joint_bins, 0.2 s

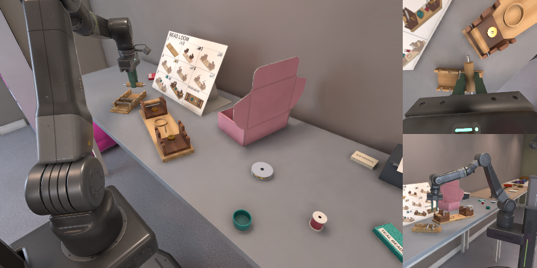R joints -53 42 64 0 73 102, 468 426 129, 1 1 -100, -76 -64 -1, 20. Torso joints 387. Base. Camera 54 -440 514, 55 59 -59, 72 -70 -3

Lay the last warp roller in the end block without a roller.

137 107 159 128 118 104 33 128 128 128 128
